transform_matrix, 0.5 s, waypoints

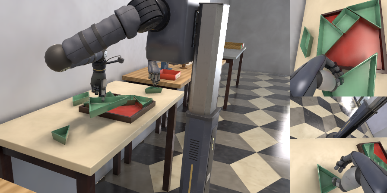R 357 -451 78, 17 -14 -97, -73 65 -22, 19, tips 15 30 125, 24 64 125, 6 64 125, -10 40 66, -22 39 60. L 353 95 100, -33 36 -87, -58 65 49, 1, tips 14 -39 124, 23 -55 125, 6 -55 125, -10 -43 56, -22 -42 50. Base. Camera -399 1044 491, 46 -84 -29, -87 -49 4
right matrix: -0.662 -0.729 0.175 0.357 -0.750 0.646 -0.142 -0.451 -0.010 -0.225 -0.974 0.078; gripper: 0.019; thumb: 0.015 0.030 0.125; index: 0.024 0.064 0.125; middle: 0.006 0.064 0.125; ring: -0.010 0.040 0.066; little: -0.022 0.039 0.060
left matrix: -0.746 -0.579 -0.330 0.353 -0.666 0.652 0.362 0.095 0.006 0.490 -0.872 0.100; gripper: 0.001; thumb: 0.014 -0.039 0.124; index: 0.023 -0.055 0.125; middle: 0.006 -0.055 0.125; ring: -0.010 -0.043 0.056; little: -0.022 -0.042 0.050
base: 0.000 0.000 0.000

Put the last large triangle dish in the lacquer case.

right thumb: 0.015 0.029 0.125; index: 0.023 0.063 0.125; little: -0.021 0.039 0.059
left matrix: -0.991 -0.114 -0.070 0.339 -0.133 0.862 0.489 0.046 0.004 0.494 -0.869 0.100; gripper: 0.000; thumb: 0.016 -0.057 0.117; index: 0.021 -0.045 0.121; middle: 0.005 -0.046 0.120; ring: -0.010 -0.043 0.055; little: -0.021 -0.041 0.051
base: 0.000 0.000 -0.001
